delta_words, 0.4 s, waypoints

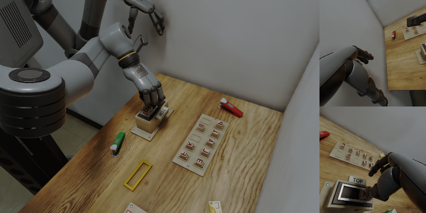R -53 481 503, 6 100 -5, 63 -7 -77, 15, tips 17 25 123, 25 68 125, 6 45 70, -13 40 63. L -78 373 777, 0 100 0, -99 0 12, 96, tips 17 13 122, 29 -106 123, 6 -107 125, -18 -107 121. Base. Camera 605, -5 71 71, 100 6 0

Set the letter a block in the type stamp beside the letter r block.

R right 123 down 47 near 74 ccw 1 open 1t500500500i500500500m500500503r500500503 L right 0 B500500500
